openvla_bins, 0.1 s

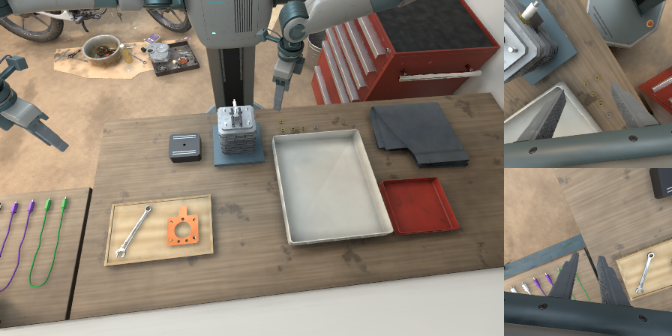R -526 -67 673, -2 44 90, 91 38 -16, 33. L 98 -237 840, -2 45 89, 35 -84 43, 81. Base. Camera 813, 2 -44 -90

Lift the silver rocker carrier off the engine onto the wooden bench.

128 128 128 128 128 128 66 113 131 113 127 141 155 212 128 128 128
